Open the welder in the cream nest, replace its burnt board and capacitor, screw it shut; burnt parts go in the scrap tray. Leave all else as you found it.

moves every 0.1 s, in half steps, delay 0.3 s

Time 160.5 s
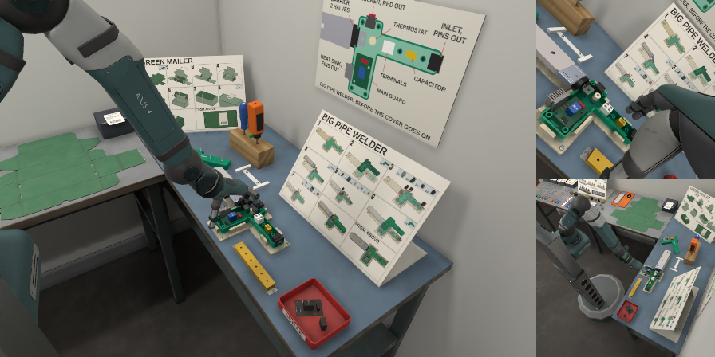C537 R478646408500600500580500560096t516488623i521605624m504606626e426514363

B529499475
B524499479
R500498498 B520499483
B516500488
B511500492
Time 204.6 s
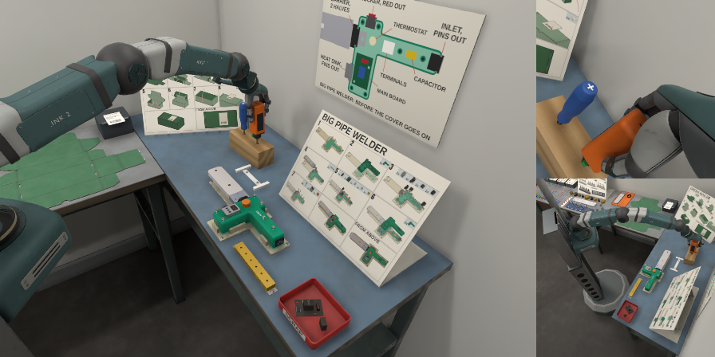C537 R490630515502600503557496582043t515514625i521576625m504569626e427557417

Rt503535489i499477493m501485495
hold
Rt503535489
R500496500
R500476500
R500452500
R498436500
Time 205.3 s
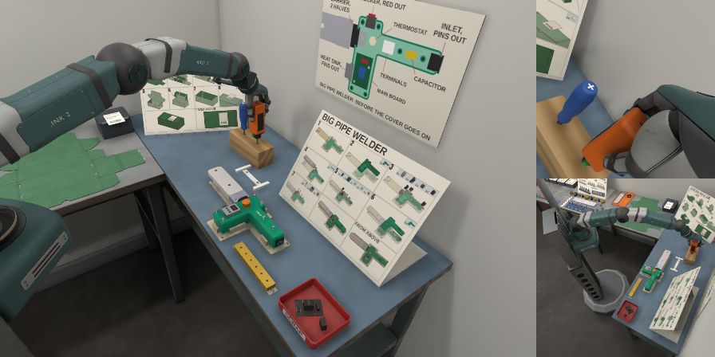C537 R490631515502600503557496582037t515518624i521573625m505568626e427557417

R498434500
R500436500
R500436498
R490442485
R479450470
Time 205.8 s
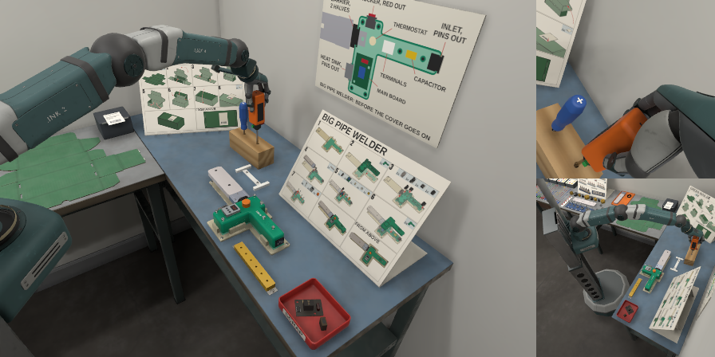C537 R490620515502600503557496582037t515518624i521572625m505568626e426552416

R464464443
R452478420
R452492402500502500500
R461498395500506500500
R469504393500508502500
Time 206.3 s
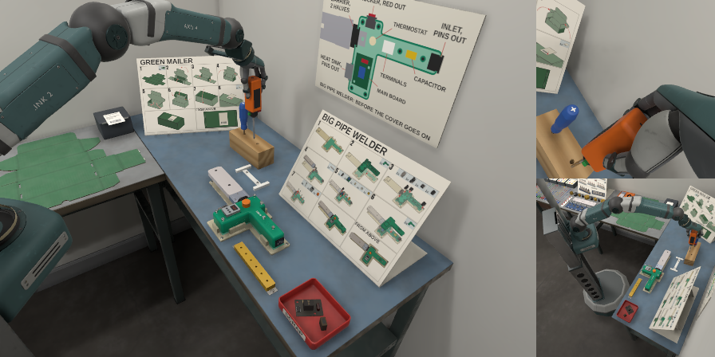C537 R486607509503600504557496582037t515518624i521572625m505568626e422536410

R473506392500508502500
R475508392500508500500
R475508392500508500500
R475508390498510502500
R475508390498512502500t505536488
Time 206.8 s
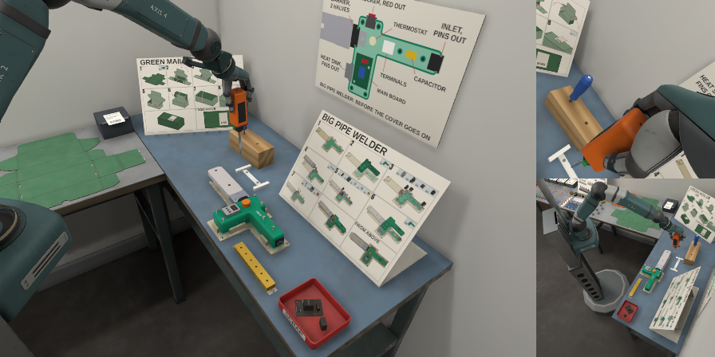C537 R476607479503600505562494578037t515518624i521572625m505568626e412509390

R477508392500512500500
R477508392500512500500
R477508392500514500500
R477508396500514502500
R481506413500512502500
